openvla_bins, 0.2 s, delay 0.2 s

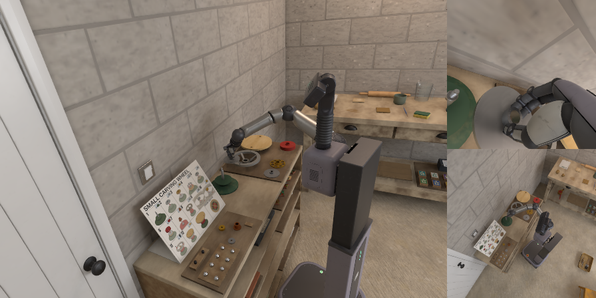R 48 47 1611, 11 87 47, -41 -39 82, 17, tips 12 25 104, 19 55 105, 5 53 105, -8 37 46. Base. Camera 976, -11 -88 -47

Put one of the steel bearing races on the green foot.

119 143 128 128 127 127 6 128 128 128 128 128 128 128 128 128 128 128 128 128 128 128
